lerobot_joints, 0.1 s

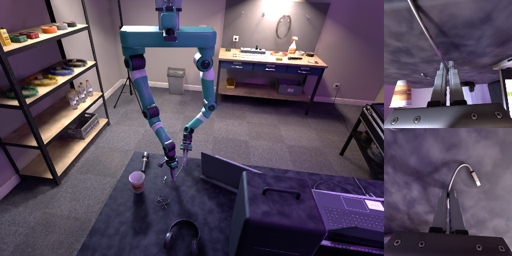R joints -34 20 38 0 -49 -88, 299 -1 25, 13 9 -99, -85 -51 -16, 4. L joints -84 -19 63 115 46 -64, 172 77 27, 68 -19 -71, 27 96 0, 4. Torso joints 443. Base. Camera 1301 -33 1097, -82 11 -56, 12 99 3
{"right_j1.pos": -33.6, "right_j2.pos": 20.5, "right_j3.pos": 37.9, "right_j4.pos": 0.1, "right_j5.pos": -49.1, "right_j6.pos": -87.6, "right_grip.pos": 5, "left_j1.pos": -83.9, "left_j2.pos": -18.6, "left_j3.pos": 63.1, "left_j4.pos": 115.5, "left_j5.pos": 46.1, "left_j6.pos": -63.9, "left_grip.pos": 5, "t1.pos": 443.5, "forward.pos": 0.0, "left.pos": 0.0, "turn_left.pos": 0.0}

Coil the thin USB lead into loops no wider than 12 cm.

{"right_j1.pos": -33.5, "right_j2.pos": 20.5, "right_j3.pos": 37.9, "right_j4.pos": 0.2, "right_j5.pos": -49.1, "right_j6.pos": -51.8, "right_grip.pos": 0, "left_j1.pos": -63.5, "left_j2.pos": -19.5, "left_j3.pos": 63.7, "left_j4.pos": 105.3, "left_j5.pos": 33.5, "left_j6.pos": -70.1, "left_grip.pos": 0, "t1.pos": 443.5, "forward.pos": 0.0, "left.pos": 0.2, "turn_left.pos": 0.0}
